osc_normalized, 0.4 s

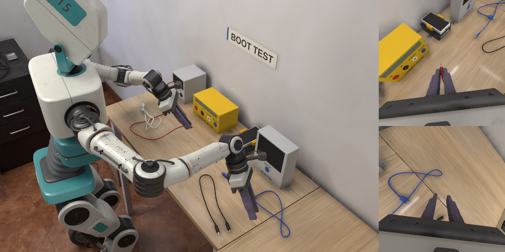R 473 -599 80, 14 -46 -88, -68 -69 25, 30. L 476 -90 88, 44 -30 -85, -56 -83 0, 11. Base. Camera -68 -1217 1109, 34 69 -63, 90 -44 0

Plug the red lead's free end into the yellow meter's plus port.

[-0.177, 0.147, 0.008, 0.035, -0.118, -0.427, 0.53, 0.140, 0.345, -0.007, 0.003, 0.009, 0.437, 1.00, 0.000, 0.000, 0.000]
